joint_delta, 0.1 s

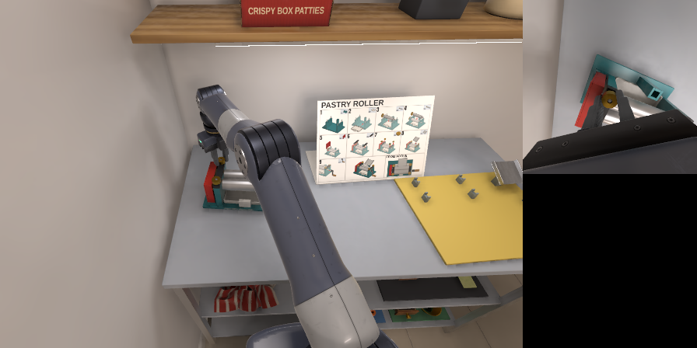R joints -23 65 32 0 83 -10, 656 256 135, 1 0 -100, 55 -83 0, 25. Torso joints 551. Base. Head -3 46. Camera 22 151 718, 69 -3 -72, -5 -100 0

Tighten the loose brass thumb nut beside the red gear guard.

R502497504503498778475 B500500500
